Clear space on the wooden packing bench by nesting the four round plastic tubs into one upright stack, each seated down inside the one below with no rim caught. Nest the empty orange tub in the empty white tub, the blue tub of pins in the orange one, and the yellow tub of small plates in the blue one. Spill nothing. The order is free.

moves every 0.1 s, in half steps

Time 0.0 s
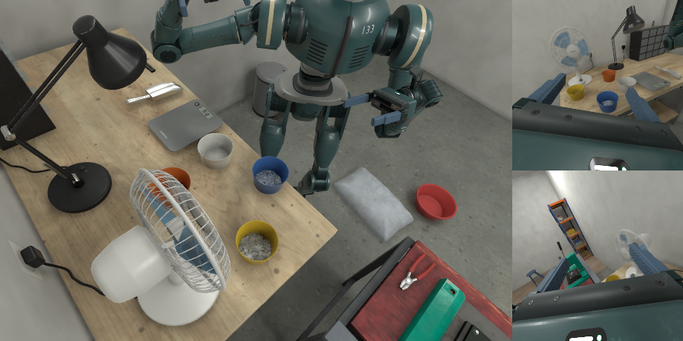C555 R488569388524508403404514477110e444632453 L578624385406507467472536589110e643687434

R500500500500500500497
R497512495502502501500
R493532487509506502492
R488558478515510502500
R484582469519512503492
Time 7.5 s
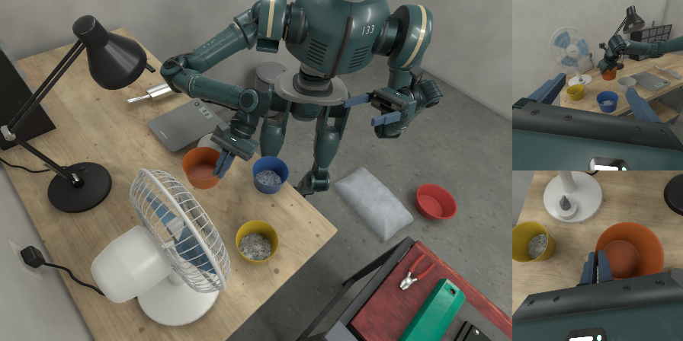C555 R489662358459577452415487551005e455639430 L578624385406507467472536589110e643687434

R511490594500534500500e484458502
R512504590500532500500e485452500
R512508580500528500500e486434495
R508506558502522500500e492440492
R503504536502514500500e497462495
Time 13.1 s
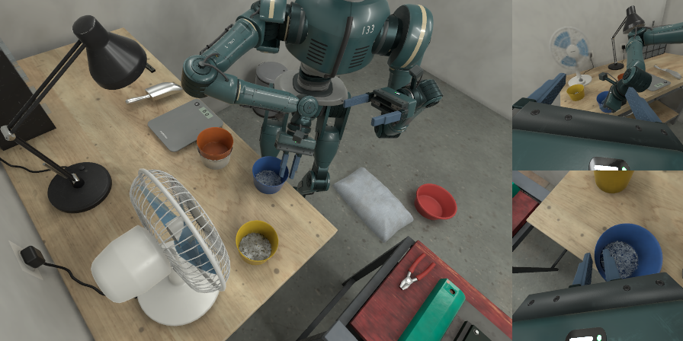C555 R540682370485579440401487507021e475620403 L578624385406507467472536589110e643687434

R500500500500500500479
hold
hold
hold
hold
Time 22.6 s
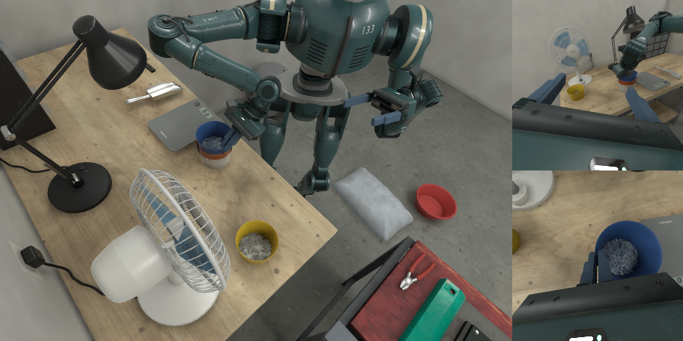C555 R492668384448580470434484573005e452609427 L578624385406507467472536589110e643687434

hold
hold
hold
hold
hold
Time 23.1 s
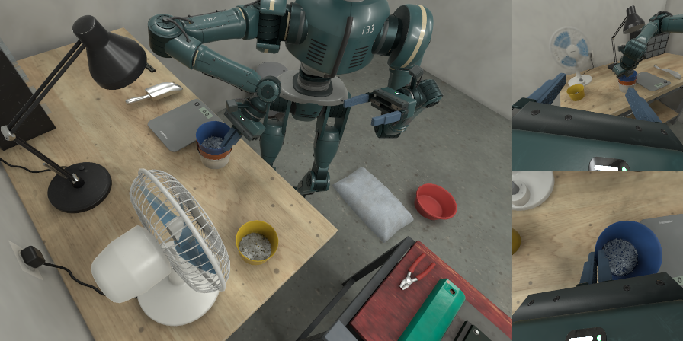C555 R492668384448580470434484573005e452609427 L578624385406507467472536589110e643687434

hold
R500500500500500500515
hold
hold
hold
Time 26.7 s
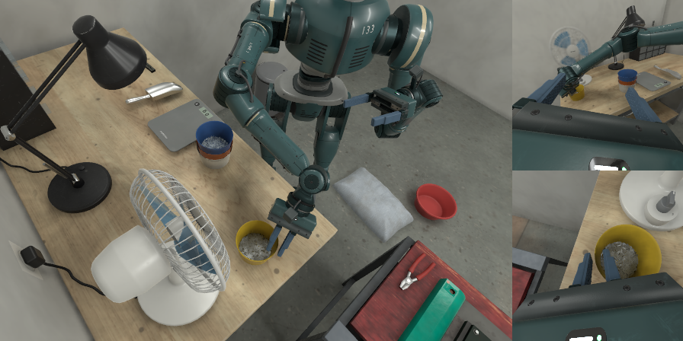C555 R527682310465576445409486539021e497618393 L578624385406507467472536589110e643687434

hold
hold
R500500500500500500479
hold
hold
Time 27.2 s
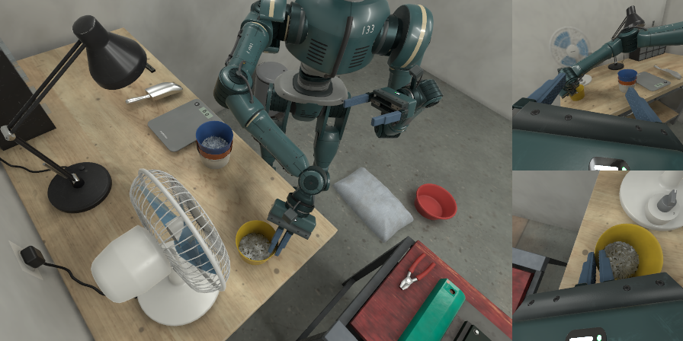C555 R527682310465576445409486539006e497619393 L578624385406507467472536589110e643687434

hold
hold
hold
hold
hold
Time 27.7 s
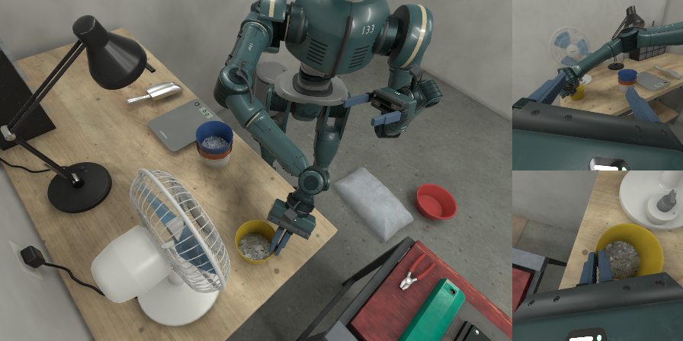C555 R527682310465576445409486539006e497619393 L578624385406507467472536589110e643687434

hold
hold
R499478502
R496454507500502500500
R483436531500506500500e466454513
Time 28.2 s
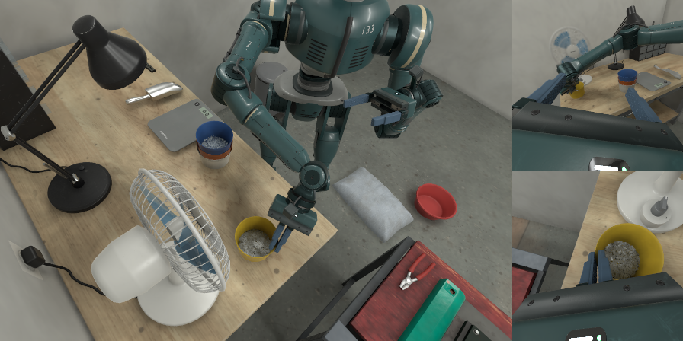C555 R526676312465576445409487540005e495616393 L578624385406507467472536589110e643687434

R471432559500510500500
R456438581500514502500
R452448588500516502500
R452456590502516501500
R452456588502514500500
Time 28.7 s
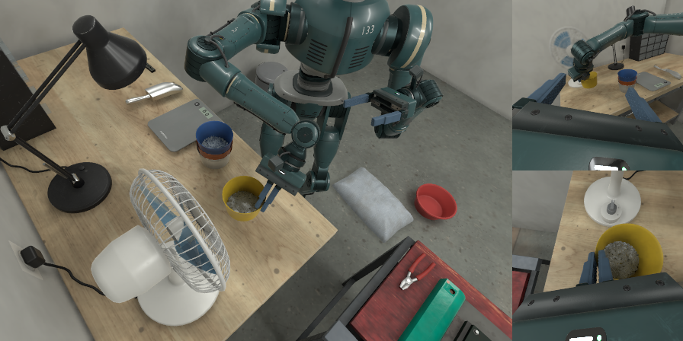C555 R515661334457576452416486552006e479605401 L578624385406507467472536589110e643687434

R452454590500514500500
R452454590500514500500
R453454592500516502500e447472550
R453456592500516502500
R451466595500516502500
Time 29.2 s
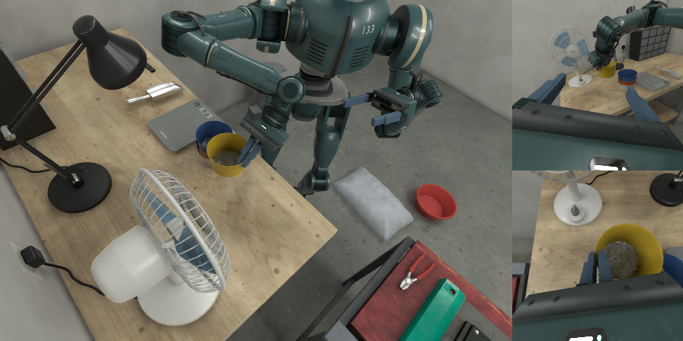C555 R502648359451577458424486564006e464599414 L578624385406507467472536589110e643687434

R450480597500516500500
R449494595500516500500e456488563
R454504588502514500500e462488561
R466508564502510500500e472498546
R479508540500508502500
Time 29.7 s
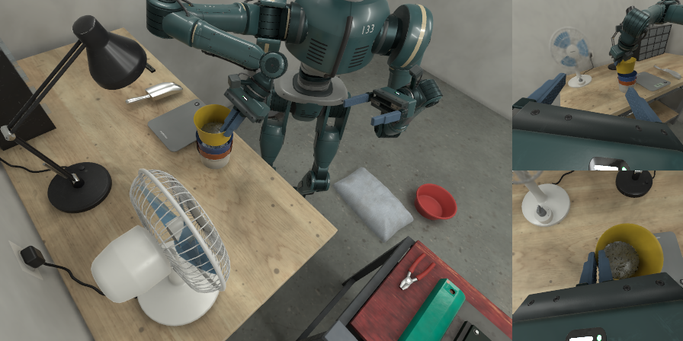C555 R492648380447577465432486572006e453597429 L578624385406507467472536589110e643687434

R490502517
R496500507500502500500
R499500504
hold
hold
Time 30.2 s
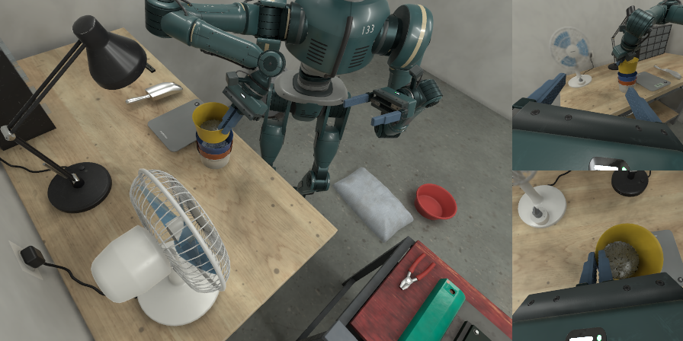C555 R490648382446577466434487574006e452598431 L578624385406507467472536589110e643687434

hold
R502518501
R505536503502500501500
R504546501
R502548500
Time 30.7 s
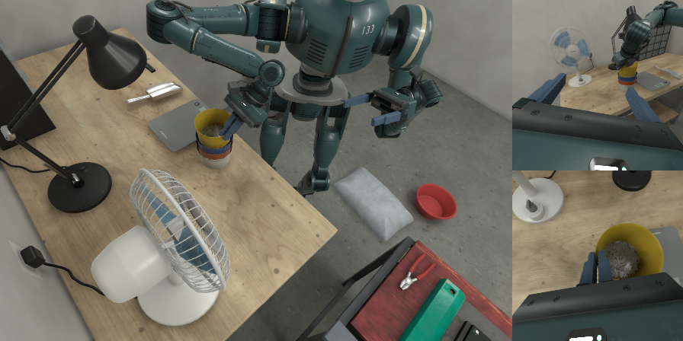C555 R491656383446577466434485573005e452600429 L578624385406507467472536589110e643687434

R500538500
R500524500
R502510500
hold
hold
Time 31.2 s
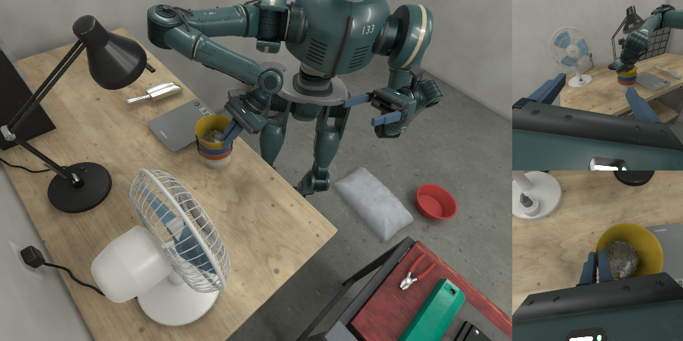C555 R491661383446577466434485573006e453603428 L578624385406507467472536589110e643687434

hold
hold
R500500500500500498514
hold
hold
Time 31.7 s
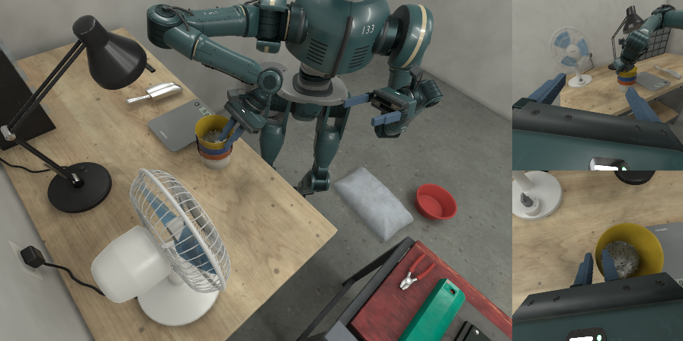C555 R491661383447577466433486573020e452603428 L578624385406507467472536589110e643687434

hold
R500498502500500502507
R505484503
R511466501500500500513
R521446493500498498500e513464493
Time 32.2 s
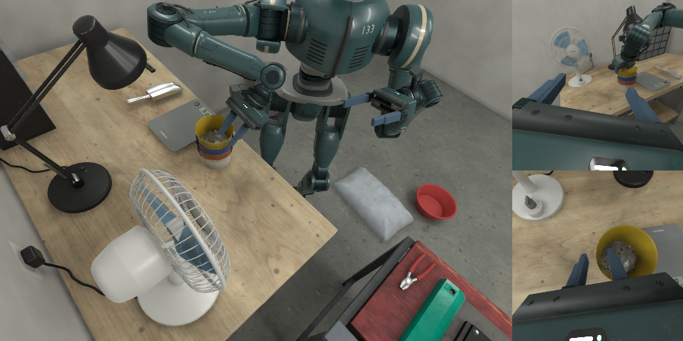C555 R493656383446577466433486573039e453602428 L578624385406507467472536589110e643687434

R530436480500494500516e523440486
R537438460500492500500e538426478
R543446442500490500513e542444469
R542454436500488500500e539464468
R539460441502488500505
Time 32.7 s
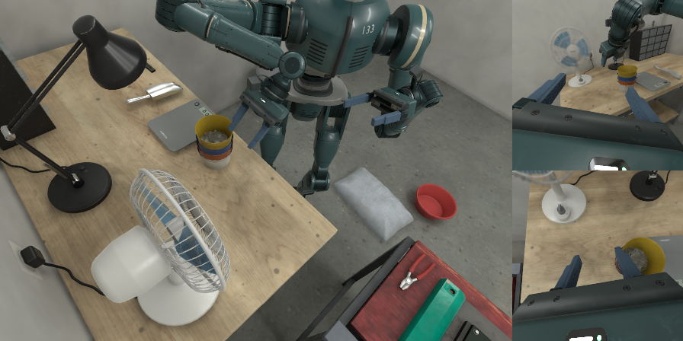C555 R503641369449577462427486567065e462587421 L578624385406507467472536589110e643687434

R528468456500490500500
R519478470
R509488485
hold
hold
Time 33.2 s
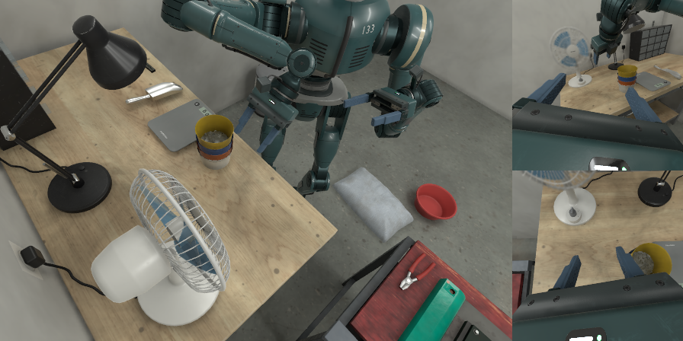C555 R507637364451577460425486565065e467584418 L578624385406507467472536589110e643687435

hold
hold
hold
hold
hold
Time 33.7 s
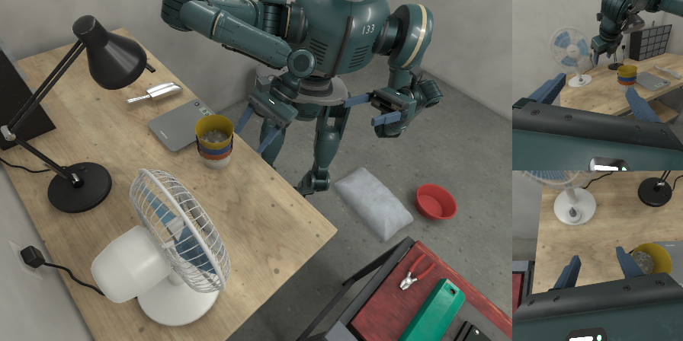C555 R507637364451577460425486565065e466584418 L578624385406507467472536589110e643687435

done
